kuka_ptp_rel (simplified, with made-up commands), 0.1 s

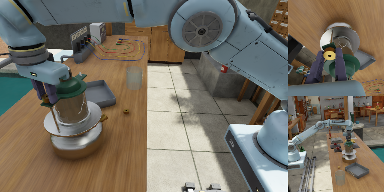R joints -9 57 -24 42 -10 100 73, 745 16 234, 1 0 -100, 94 -35 1, 25. Torso joints 577. Base. Camera 504 343 460, -1 -84 -55, -100 -2 5

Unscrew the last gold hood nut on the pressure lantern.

PTP_REL {A1 0.59, A2 -0.11, A3 2.42, A4 -0.27, A5 -2.02, A6 -0.08, A7 -10.62}
GRIP(14.9)
